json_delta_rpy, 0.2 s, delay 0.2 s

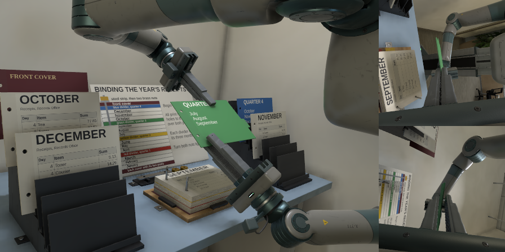R 394 108 188, 75 35 56, -57 -8 82, 14. L 511 30 260, -78 -29 -56, -56 -8 82, 1. Base. Camera -177 580 383, 80 -57 -21, -56 -82 10

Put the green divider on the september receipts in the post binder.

{"right": {"grip": 0.00}, "left": {"grip": 0.00}}
